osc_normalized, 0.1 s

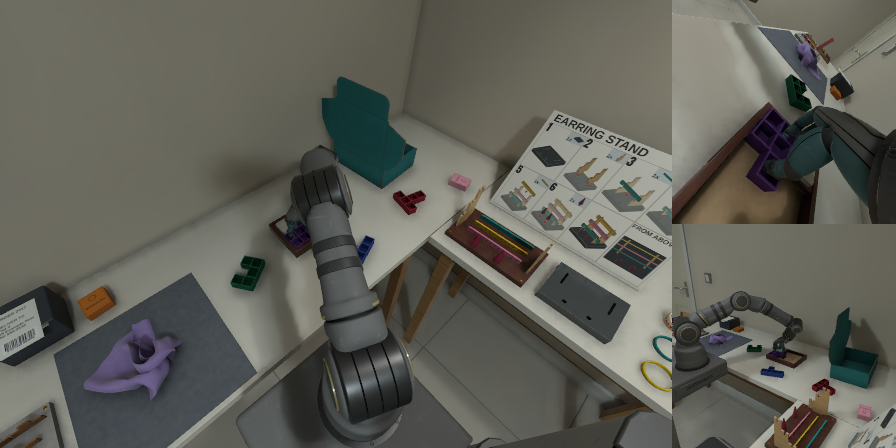R 483 -168 827, -1 0 -100, -1 100 0, 21, tips 13 17 104, 13 62 105, 5 38 53. Base. Camera -1 108 1505, 49 -42 -76, -65 -76 0

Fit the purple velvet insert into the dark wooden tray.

[0.000, 0.000, 0.000, 0.000, 0.000, 0.000, 0.37, 0.000, 0.000, 0.000, 0.000, 0.000, 0.000, 0.000, -0.006, 0.013, 0.000, 0.000, 0.000]
